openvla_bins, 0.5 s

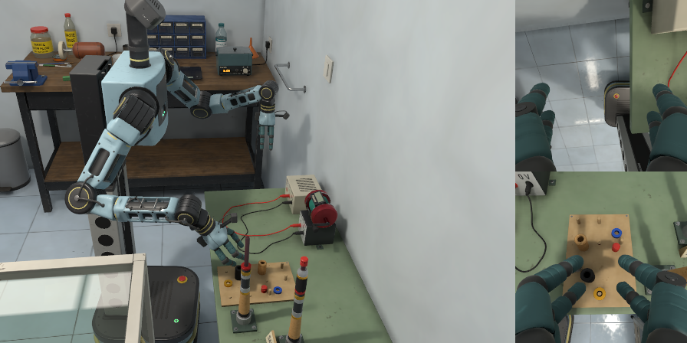R -64 249 1381, 59 64 50, 15 52 -84, 38, tips 19 -27 131, 19 27 131, -19 27 131, -19 -27 131. L 34 -135 1922, -5 85 52, 4 52 -85, 112, tips 19 66 131, 19 -66 131, -19 -66 131, -19 66 131. Base. Camera 1810, 5 -85 -52

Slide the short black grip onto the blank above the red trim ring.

137 140 155 128 130 127 87 128 128 128 128 128 128 128 128 128 128 128 128 128 128 128 128 128 128 255 128 128 128 128 128 128 128 128 128 128 128 128 128 128 128
